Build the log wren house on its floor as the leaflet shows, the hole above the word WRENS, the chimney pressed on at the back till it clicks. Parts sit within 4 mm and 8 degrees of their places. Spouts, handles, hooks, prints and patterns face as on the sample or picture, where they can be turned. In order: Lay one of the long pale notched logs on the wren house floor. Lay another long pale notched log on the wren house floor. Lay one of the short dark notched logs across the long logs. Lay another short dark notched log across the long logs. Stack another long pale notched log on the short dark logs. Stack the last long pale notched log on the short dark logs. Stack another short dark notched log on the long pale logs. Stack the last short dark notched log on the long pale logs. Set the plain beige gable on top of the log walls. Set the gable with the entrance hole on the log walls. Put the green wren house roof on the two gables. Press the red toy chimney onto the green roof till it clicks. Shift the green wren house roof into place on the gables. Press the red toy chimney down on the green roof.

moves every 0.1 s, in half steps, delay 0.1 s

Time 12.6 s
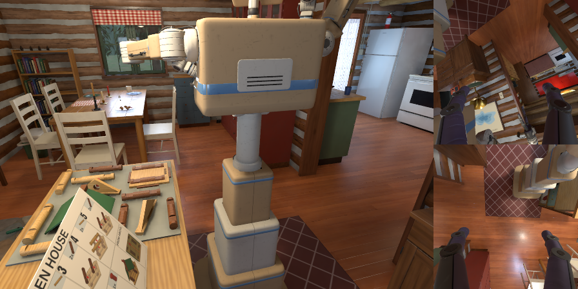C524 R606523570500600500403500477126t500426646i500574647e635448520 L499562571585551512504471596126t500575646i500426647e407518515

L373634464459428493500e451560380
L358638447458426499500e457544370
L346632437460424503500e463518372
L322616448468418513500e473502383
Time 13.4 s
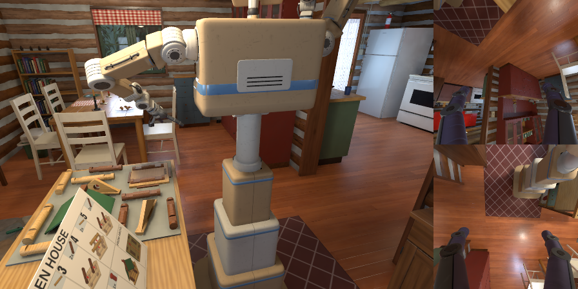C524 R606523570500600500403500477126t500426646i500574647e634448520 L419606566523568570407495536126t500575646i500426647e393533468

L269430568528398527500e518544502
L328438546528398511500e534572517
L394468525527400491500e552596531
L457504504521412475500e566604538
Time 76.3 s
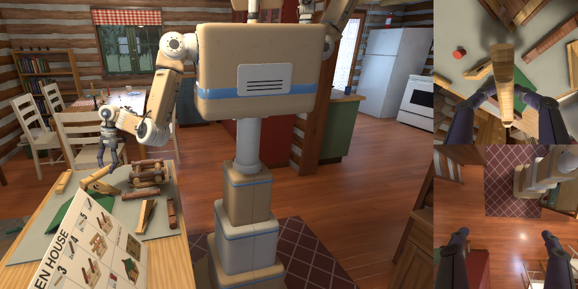C524 R606526570500600500403500477126t500426646i500574647e633450520 L384626469487597478591503458023t500519645i500479646e442577442

L526536614504454500500
L529536611502452501500
L533532607498450499500
L534528598498452496500
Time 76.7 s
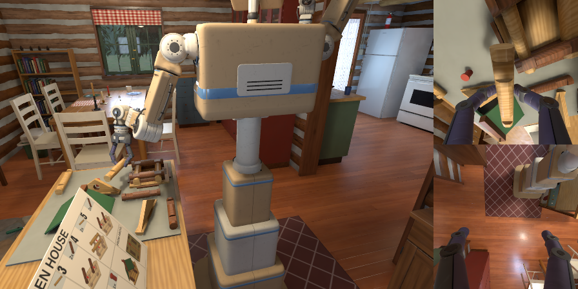C524 R606526570500600500403500477126t500426646i500574647e633450519 L389633493493597477599504488023t500519645i500479646e434579457

L532522580498458496500
L527518562498466496500
L518516538498478496500
L512512522499486497500
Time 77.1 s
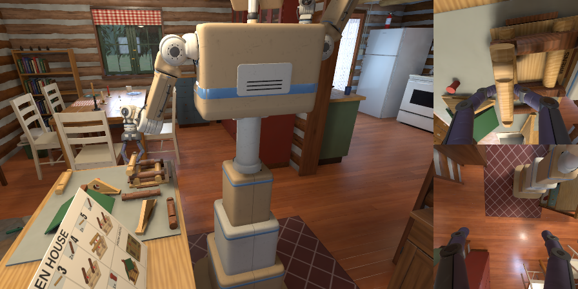C524 R606526570500600500403500476126t500426646i500574647e633451519 L396638511504596473598502520023t500519645i500479646e432578477

L506508509
hold
hold
L499502497501500498500
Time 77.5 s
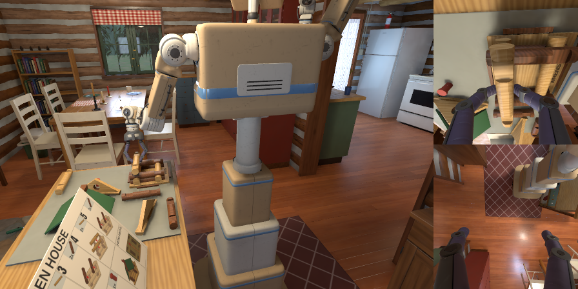C524 R606526570500600500403500477126t500426646i500574647e633451519 L397639513506596473597501524023t500519645i500479646e433578479

hold
hold
hold
hold
L499502497
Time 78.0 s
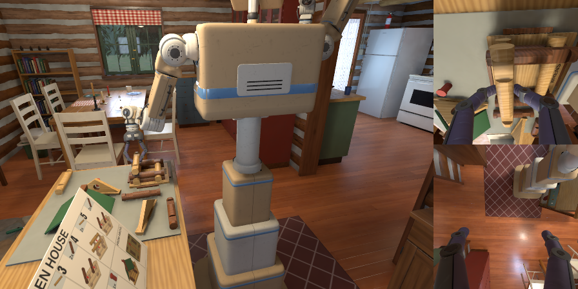C524 R606526570500600500403500477126t500426646i500574647e633451519 L397639513506596474597500524023t500519645i500479646e433578479

hold
hold
L498502499
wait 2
L501508498
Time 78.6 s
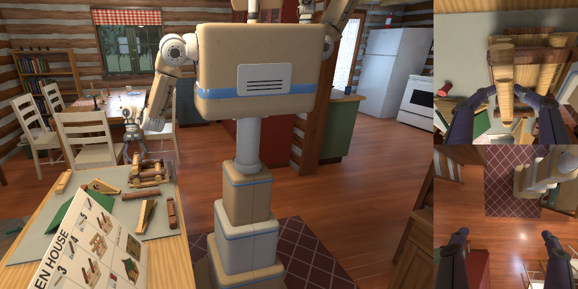C524 R606526570500600500403500477126t500426646i500574647e633451519 L397639513506596474597500524023t500519645i500479646e433578479

L501516498498502499500
L501520498
L500518500
L500516500
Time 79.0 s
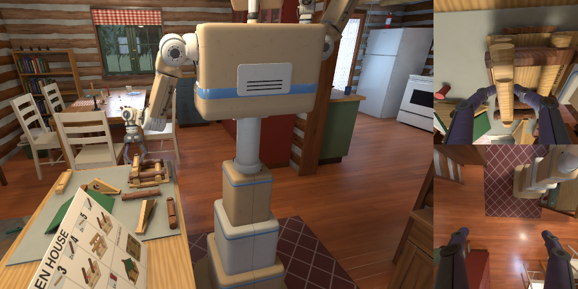C524 R606526570500600500403500477126t500426646i500574647e633451519 L397642513507596473597500523023t500519645i500479646e434578481

L501516498
L501518498
L501516498
hold
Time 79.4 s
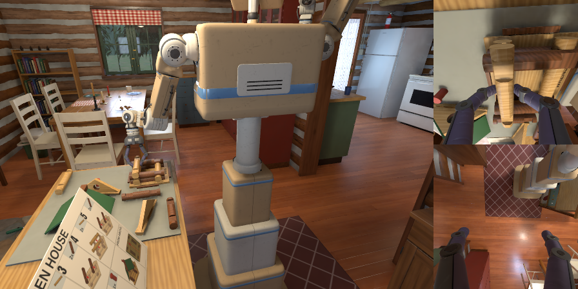C524 R606526570500600500403500477126t500426646i500574647e633451519 L397645513507596473597500523023t500519645i500479646e435578482

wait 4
Lt500489496i500518494
L498502499t500501500i500501500
Lt500502500i500498500
Lt500504500i500496500
Lt500510500i500490500
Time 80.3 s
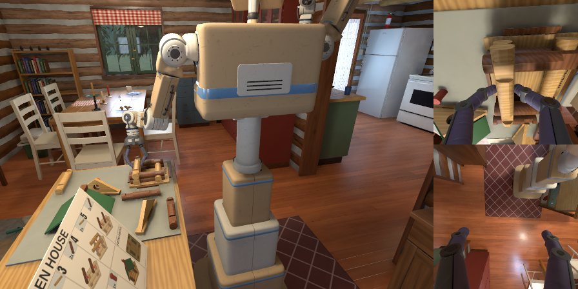C524 R606526570500600500403500477126t500426646i500574647e633451519 L397645513507596473597500523027t500522646i500478646e435578483

L501500498t500512500i500490500
L501490498t500508500i500493500
L497476498
L489462495502500501500
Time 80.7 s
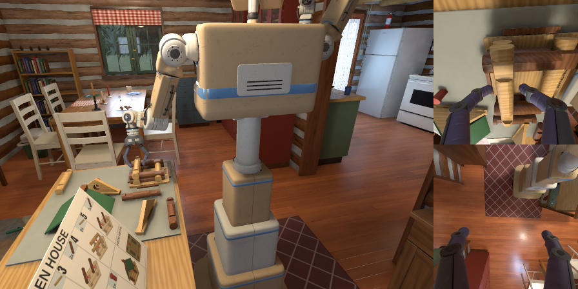C524 R606526570500600500403500477126t500426646i500574647e633451519 L397644513507596473597500523048t500533646i500468646e435578482

L478454490505500503500
L450448485510500506500
L424448477515500510500
L401446472519500512500
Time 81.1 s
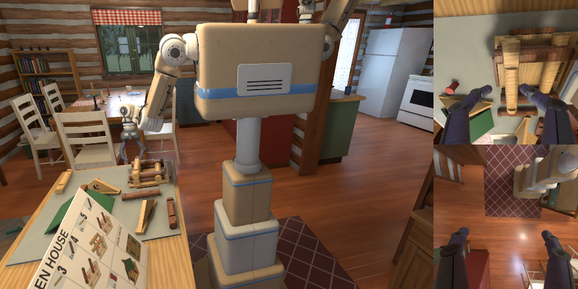C524 R606526570500600500403500477126t500426646i500574647e633451519 L392635512504597476597502523049t500533646i500468646e430577477

L392448471517500514500
L386448470517500514500
L385448469517498514500
L385450469516498515500
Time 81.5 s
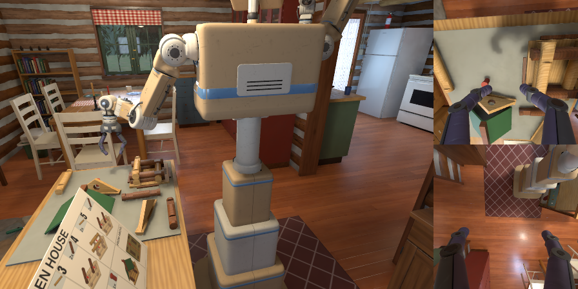C524 R606526570500600500403500477126t500426646i500574647e633451519 L370624507496599489597507524049t500533646i500468646e424574476

L386450470515498514500
L386450467515498514500
L386452467516498515500
L383450468517498518500
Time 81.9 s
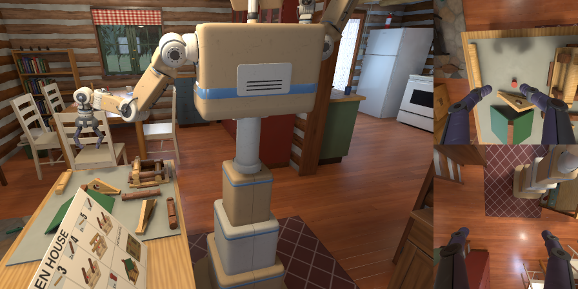C524 R606526570500600500403500477126t500426646i500574647e633451519 L346613501487599501596512526049t500533646i500468646e415566481

L391452470517496518500
L404456472516496515500
L422466476515496514500
L444478483511498512500
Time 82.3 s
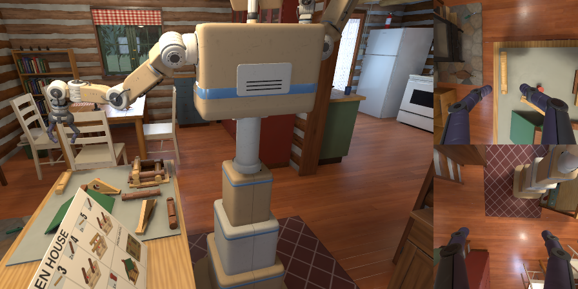C524 R606526570500600500403500477126t500426646i500574647e633451519 L324604495477597512594518530049t500533646i500468646e403553484

L468490491506498509500
L486496496504498505500
L497500498
hold
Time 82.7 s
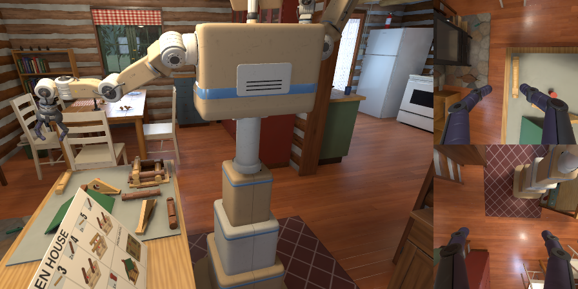C524 R606526570500600500403500477126t500426646i500574647e633451519 L315601493472594518592522533049t500533646i500468646e399546483

hold
hold
hold
L506500499
L507498497
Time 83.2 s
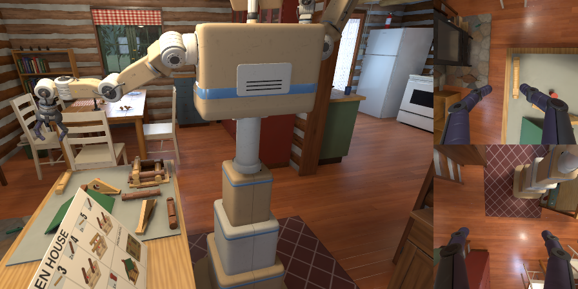C524 R606526570500600500403500477126t500426646i500574647e633451519 L315601493471594518592522533049t500533646i500468646e399546483

hold
L504500498
hold
L503500499
R504506498 L503502499
R504514498e494508498 L503510499e497504505
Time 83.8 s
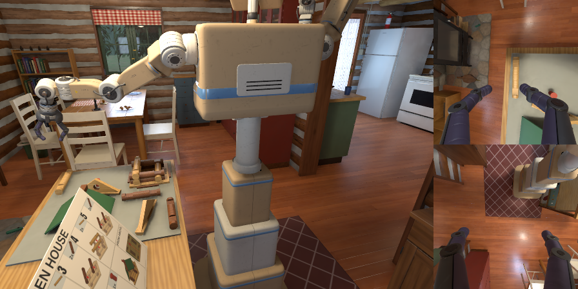C524 R606526570500600500403500477126t500426646i500574647e633451519 L315601493471594518592522533049t500533646i500468646e399546483

R504526498e494520498 L503524499e498518503
R502538497e494532498 L503536499e499532502
R502546497e496538502 L502544497e500538500
R504554498e498542503 L502552497e500540500
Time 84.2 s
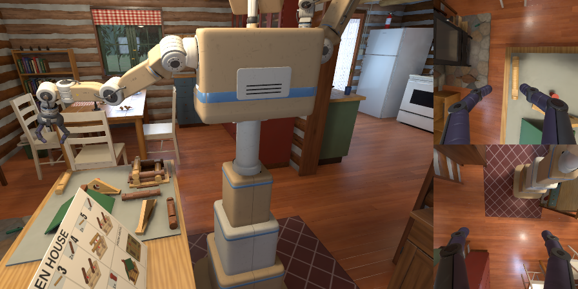C524 R606531570500600500403500477126t500426646i500574647e633455519 L315605493471594518592522533049t500533646i500468646e399550483

R504554498e498542503 L502550497e499540502
R504550498e496542502 L503546499e499542502
R502546497e496540500 L503542499e499542502
R502546497e496540500 L503544499e499542502
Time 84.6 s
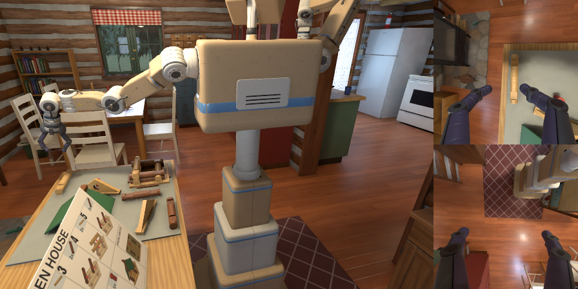C524 R606541570500600500403500477126t500426646i500574647e634464520 L315615493471594518592522533049t500533646i500468646e399559483

R502544497e494538498 L502542497e499540502
R504544498e493540500 L502544497e499542502
R503546499e493540500 L501544498e499542502
R503548499e494542501 L503544499e500544500
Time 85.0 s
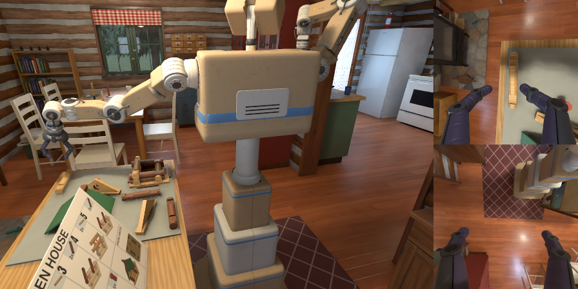C524 R606550570500600500403500477126t500426646i500574647e634473520 L315624493471594518592522533049t500533646i500468646e399568483

R504548498e496540500 L503544499e500542500
R504544498e496538500 L503542499e499540502
R502542497e494538498 L501540498e499538502
R502544497e494540498 L501540498e499540502
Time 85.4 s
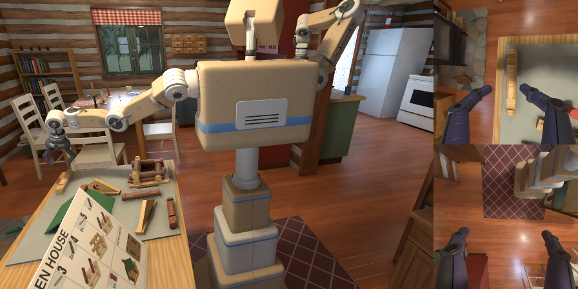C524 R606559570500600500403500477126t500426646i500574647e634482520 L315633493471594518592522533049t500533646i500468646e399577483

R504546498e494540498 L502544497e499542502
R504546498e494540498 L502544497e499544502
R503540499e492538497 L503538499e499544502
R502532497e489534495 L503528499e499540502
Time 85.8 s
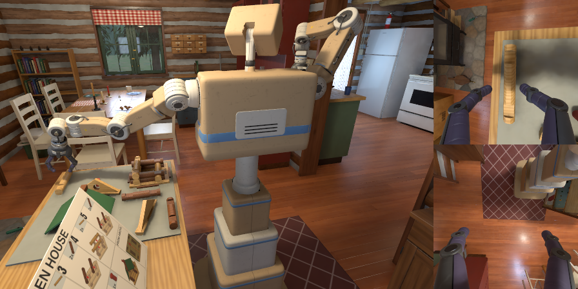C524 R606568570500600500403500477126t500426646i500574647e634491520 L315642493471594518592522533049t500533646i500468646e399586483

R502520497e491520496 L503518499e499526502
hold
hold
hold
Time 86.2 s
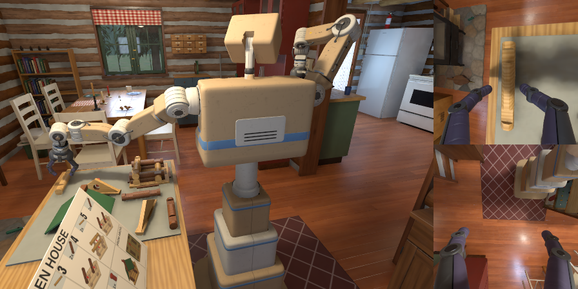C524 R605571570500600500403500476126t500426646i500574647e633496519 L315646493471594518592522533049t500533646i500468646e399592483

hold
hold
L499512497t500496500i500505500
L499524494
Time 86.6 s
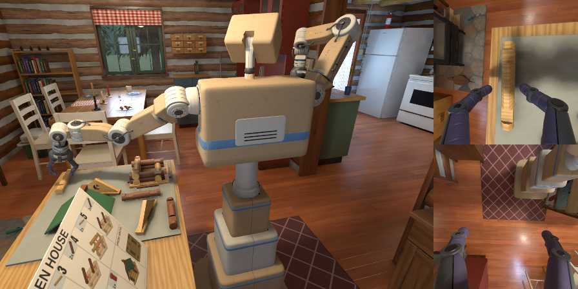C524 R606572570500600500403500477126t500426646i500574647e633496519 L315646493471594518592522533049t500533646i500468646e399592483

L500534496t500496500
L502538497t500496500i500505500
L503532499t500496500i500505500
L501526498t500496500i500505500
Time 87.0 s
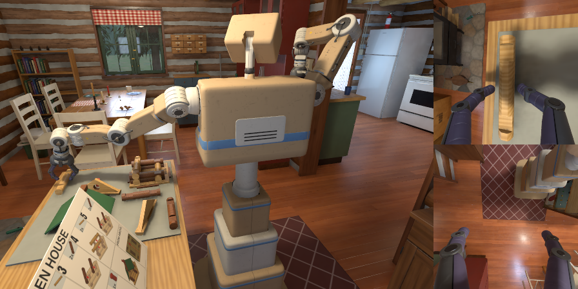C524 R606572570500600500403500477126t500426646i500574647e633496519 L315653493472594518592522533037t500528646i500474646e399592482

L501514498t500496500i500505500
Lt500496500i500505500
Lt500496500i500505500
Lt500500501i500501500
Lt500492497i500514495
